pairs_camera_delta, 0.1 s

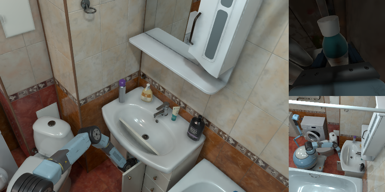R 17 482 1982, 73 -16 67, 62 58 -53, 63. Camera 1780, 9 -72 -69

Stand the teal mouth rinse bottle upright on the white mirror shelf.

position x=-4 y=-1 z=-5 rotation rx=+0.1 ry=+0.0 rz=+0.0 grip=-9
